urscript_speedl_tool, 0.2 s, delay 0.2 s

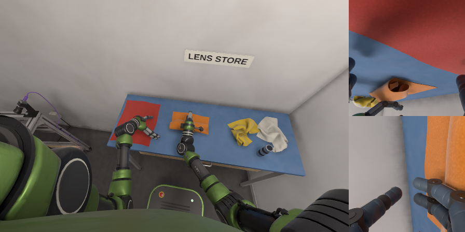R 97 797 483, 14 42 89, -7 91 -42, 13, tips 0 -15 146, 12 16 147, -12 15 147. L -128 835 422, 62 76 19, -29 0 96, 126, tips 0 75 146, 12 -74 147, -12 -74 147. Base. Camera 1710, 0 86 52, 100 0 0

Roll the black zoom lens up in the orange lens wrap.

speedl(in_tool([-0.001, -0.007, 0.016, 0.00, 0.00, 0.00]), a=5) # right
rq_move(220) # right
set_thumb([0.000, 0.000, 0.000]) # right
set_index([0.000, -0.005, 0.002]) # right
set_middle([0.000, 0.000, 0.000]) # right
speedl(in_tool([0.000, 0.000, 0.000, 0.00, 0.00, 0.00]), a=5) # left
rq_move(0) # left
set_thumb([0.000, 0.000, 0.000]) # left
set_index([0.000, 0.000, 0.000]) # left
set_middle([0.000, 0.000, 0.000]) # left
set_base([0.000, 0.000, 0.00])
